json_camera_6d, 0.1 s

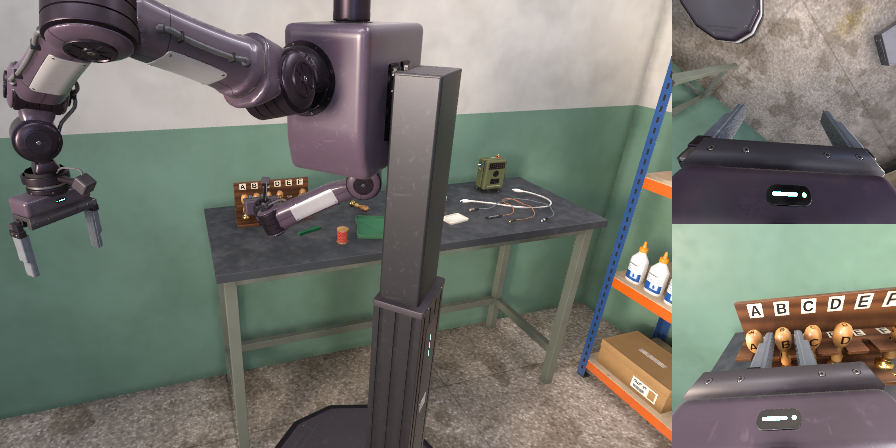R -267 -86 1584, -32 -27 91, 95 -11 30, 29. L -476 53 825, -2 91 42, -47 36 -81, 110. Base. Camera 684, 2 -91 -42
{"right": {"position": [-0.267, -0.086, 1.584], "rotation": [-0.020, -0.955, -0.296, 0.947, -0.113, 0.300], "gripper": 0.029}, "left": {"position": [-0.476, 0.053, 0.825], "rotation": [0.884, 0.209, -0.419, -0.468, 0.364, -0.805], "gripper": 0.110}, "base": [0.000, 0.000, 0.000]}

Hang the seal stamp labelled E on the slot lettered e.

{"right": {"position": [-0.263, -0.083, 1.572], "rotation": [-0.021, -0.955, -0.296, 0.947, -0.113, 0.300], "gripper": 0.029}, "left": {"position": [-0.476, 0.053, 0.825], "rotation": [0.884, 0.209, -0.419, -0.468, 0.362, -0.806], "gripper": 0.110}, "base": [0.000, 0.000, 0.000]}
